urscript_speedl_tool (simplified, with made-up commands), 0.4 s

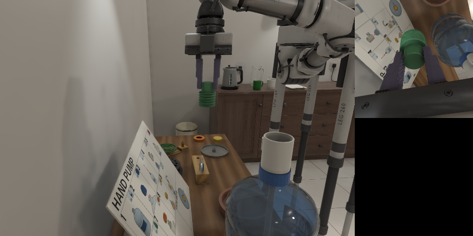R 74 101 582, -3 99 -11, 97 0 -24, 29. Base. Camera 504, -1 31 95, 100 2 0

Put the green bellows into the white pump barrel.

speedl(in_tool([-0.176, 0.163, -0.004, -0.06, 0.00, -0.49]), a=5)
rq_move(198)
set_base([0.000, 0.000, 0.000])
